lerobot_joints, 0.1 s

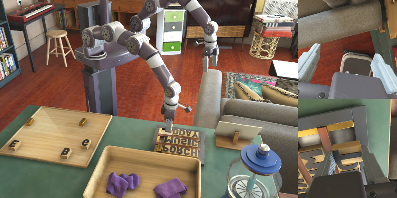R joints -2 68 17 50 3 46 150, 579 -160 62, -3 4 -100, -49 87 5, 49. L joints 6 39 9 81 1 42 -6, 569 235 257, 15 0 -99, 0 -100 0, 94. Torso joints 796. Base. Camera 1155 -1052 895, -53 66 -54, 77 64 3
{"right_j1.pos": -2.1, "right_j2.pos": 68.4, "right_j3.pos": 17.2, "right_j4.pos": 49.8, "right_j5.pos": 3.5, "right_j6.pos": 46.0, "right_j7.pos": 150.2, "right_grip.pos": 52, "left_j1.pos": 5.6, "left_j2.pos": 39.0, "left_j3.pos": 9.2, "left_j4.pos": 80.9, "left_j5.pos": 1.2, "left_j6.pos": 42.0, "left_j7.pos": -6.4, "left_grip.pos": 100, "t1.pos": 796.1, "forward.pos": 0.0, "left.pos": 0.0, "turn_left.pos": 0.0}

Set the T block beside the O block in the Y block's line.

{"right_j1.pos": -1.6, "right_j2.pos": 68.6, "right_j3.pos": 17.2, "right_j4.pos": 49.7, "right_j5.pos": 4.1, "right_j6.pos": 45.9, "right_j7.pos": 149.8, "right_grip.pos": 42, "left_j1.pos": 5.6, "left_j2.pos": 39.0, "left_j3.pos": 9.2, "left_j4.pos": 80.9, "left_j5.pos": 1.2, "left_j6.pos": 42.0, "left_j7.pos": -6.4, "left_grip.pos": 100, "t1.pos": 796.1, "forward.pos": -0.1, "left.pos": -0.1, "turn_left.pos": 0.0}
